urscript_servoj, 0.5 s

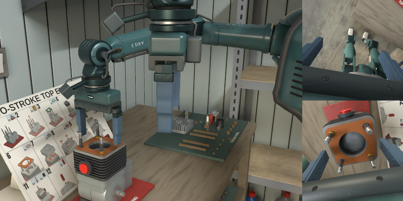R joints 95 13 -101 65 -81 83 -18, 560 -62 200, 0 0 -100, 93 -36 0, 101. L joints 137 47 -115 119 122 -86 64, 357 179 359, 0 0 -100, 0 -100 0, 110. Torso joints 485. Base. Camera 307 642 516, 16 -94 -29, -99 -17 0
servoj([1.6572, 0.2312, -1.7702, 1.1359, -1.4207, 1.4414, -0.3196]) # right
rq_move(21) # right
servoj([2.3869, 0.8120, -2.0059, 2.0788, 2.1321, -1.4928, 1.1234]) # left
rq_move(0) # left
set_torso([0.485])
set_base([0.000, 0.000, 0.0000])

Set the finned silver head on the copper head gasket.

servoj([1.7159, 0.2322, -1.7389, 1.1310, -1.3881, 1.5084, -0.3250]) # right
